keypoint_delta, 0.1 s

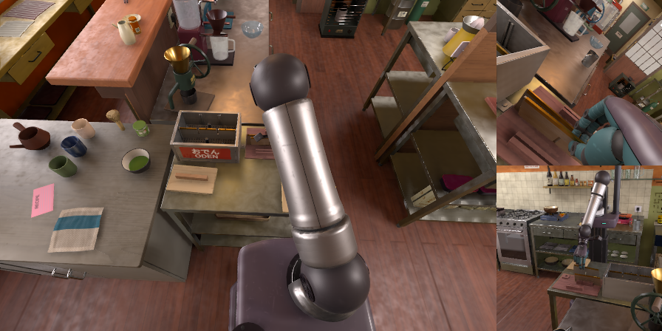R 113 759 603, -1 99 15, -7 -15 99, 0, tips 16 40 124, 21 54 123, 5 52 124, -10 40 66, -22 39 60. Camera 850, 0 85 53, 100 0 0

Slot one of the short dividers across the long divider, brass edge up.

R500459502496500494487499501t501511496i500494497m500496498r500500500l500500500
